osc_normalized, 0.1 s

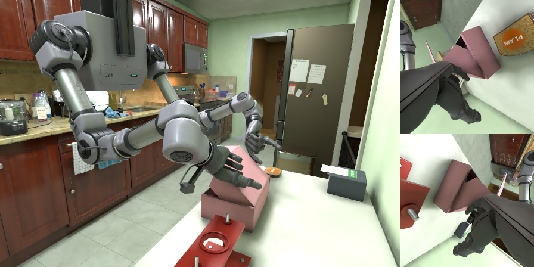R 639 -134 152, 83 39 -40, -54 76 -37, 52, tips 15 1 125, 25 93 126, 5 43 74, -11 40 66, -27 38 59. L 636 133 151, 84 -39 -37, 52 76 38, 52, tips 15 -1 125, 25 -92 126, 5 -43 75, -11 -40 66, -27 -38 60. Base. Camera 765 -640 404, -45 86 -24, 88 47 2

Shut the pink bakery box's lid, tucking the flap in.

[0.033, 0.098, -0.024, -0.009, 0.127, 0.002, -0.08, 0.000, 0.000, 0.000, -0.002, -0.006, 0.000, 0.000, 0.000, 0.000, 0.000, 0.000, 0.000, 0.000, 0.000, 0.000, 0.000, 0.000, 0.000, 0.000, 0.000, 0.000, -0.09, 0.000, 0.000, 0.000, 0.000, 0.000, 0.000, 0.000, 0.000, 0.000, 0.000, 0.000, 0.000, 0.000, 0.000, 0.000, 0.000, 0.000, 0.000]
